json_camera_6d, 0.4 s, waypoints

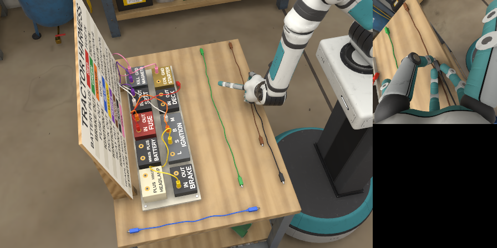R 240 -138 1446, -11 -18 98, 17 96 20, 22, tips 0 -18 147, 113 -37 129, 12 16 148, -12 14 148, -112 -36 130. Base. Camera 1171, -5 -55 -84
{"arm": {"position": [0.240, -0.138, 1.446], "rotation": [0.979, -0.192, 0.071, 0.174, 0.964, 0.201], "gripper": 0.022, "thumb": [0.000, -0.018, 0.147], "index": [0.113, -0.037, 0.129], "middle": [0.012, 0.016, 0.148], "ring": [-0.012, 0.014, 0.148], "little": [-0.112, -0.036, 0.130]}, "base": [0.000, 0.000, 0.000]}

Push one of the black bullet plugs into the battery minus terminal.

{"arm": {"position": [0.239, -0.152, 1.425], "rotation": [0.979, -0.190, 0.069, 0.173, 0.964, 0.200], "gripper": 0.010, "thumb": [0.000, -0.017, 0.146], "index": [0.113, -0.037, 0.129], "middle": [0.007, 0.015, 0.147], "ring": [-0.008, 0.018, 0.148], "little": [-0.112, -0.036, 0.129]}, "base": [0.000, 0.000, 0.000]}
